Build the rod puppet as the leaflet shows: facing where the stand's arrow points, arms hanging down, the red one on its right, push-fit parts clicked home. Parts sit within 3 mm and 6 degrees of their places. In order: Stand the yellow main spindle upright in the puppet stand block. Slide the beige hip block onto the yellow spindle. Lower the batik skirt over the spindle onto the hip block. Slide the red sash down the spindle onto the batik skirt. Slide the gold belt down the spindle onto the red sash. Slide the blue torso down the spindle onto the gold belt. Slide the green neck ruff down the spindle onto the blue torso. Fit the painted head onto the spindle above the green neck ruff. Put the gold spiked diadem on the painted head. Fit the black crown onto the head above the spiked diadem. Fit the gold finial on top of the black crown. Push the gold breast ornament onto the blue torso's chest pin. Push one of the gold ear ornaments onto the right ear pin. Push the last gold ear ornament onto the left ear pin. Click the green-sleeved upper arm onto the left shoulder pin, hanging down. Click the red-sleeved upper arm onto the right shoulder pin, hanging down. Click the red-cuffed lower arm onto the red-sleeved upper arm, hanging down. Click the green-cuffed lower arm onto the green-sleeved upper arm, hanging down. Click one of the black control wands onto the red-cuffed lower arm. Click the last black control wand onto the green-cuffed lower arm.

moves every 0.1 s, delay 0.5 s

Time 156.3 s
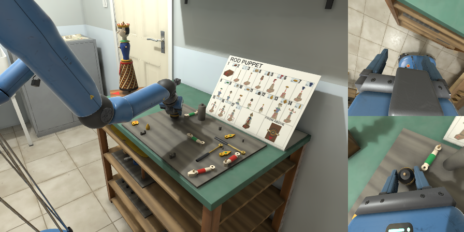C526 R503618499516574565597500476044e447568397 L380604499516597519577500436094e334577424

R474455518500491500500
R474454518500491500500
R474455517500491500500
R474455517500491500500
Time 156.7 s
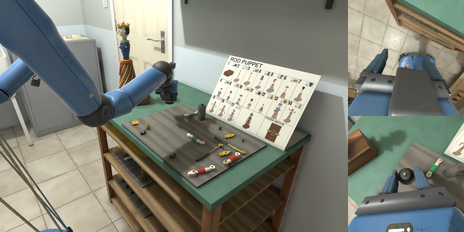C526 R497603503512574566598500483044e446568398 L380604499516597519577500436094e334577424

R474455517500492501500
R474454518500492501500
R474454517500491500500
R474455517500491500500
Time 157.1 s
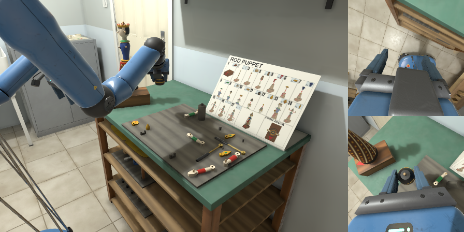C526 R484581512502574567600499497044e446564405 L380604499516597519577500436094e334577424

R474455517500492500500
R474454517500492500500
R474455517500491500500
R474455517500491500500
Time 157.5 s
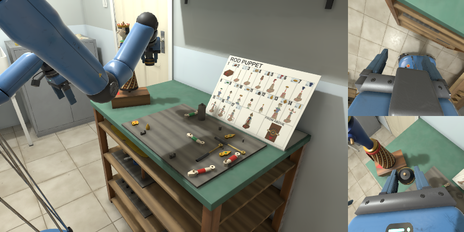C526 R473561520493574567599500510044e447557416 L380604499516597519577500436094e334577424

R474455516500492500500
R477459515500493500500
R479466515500493501500
R484476515500495501500
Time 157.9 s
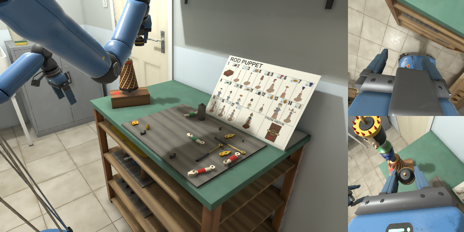C526 R461540527485574565597500523044e447547428 L380604499516597519577500436094e334577424

R488486514500497500500
R493495509
R498500504
hold
